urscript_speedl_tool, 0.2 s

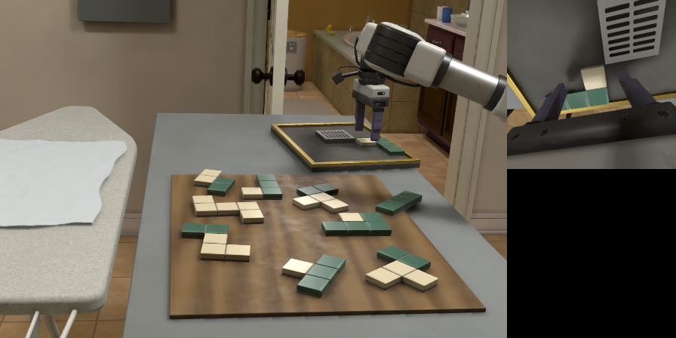R 299 442 1646, 0 100 0, -27 0 96, 83. Base. Camera 495, 1 32 95, 100 -4 0

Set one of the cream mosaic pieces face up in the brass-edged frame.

speedl(in_tool([0.128, -0.058, -0.045, 0.00, 0.00, -0.44]), a=5)
rq_move(41)
set_base([0.000, 0.000, 0.00])
